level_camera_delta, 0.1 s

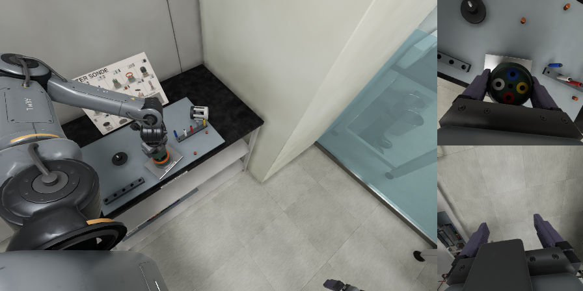R 414 787 -142, 0 100 0, 58 0 -82, 94. L -283 702 400, -27 94 23, 64 0 77, 77. Base. Head 55 59. Camera 1624, 0 86 51, 100 0 0

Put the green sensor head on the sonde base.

R500500500 L500502498500499500490 B500500500
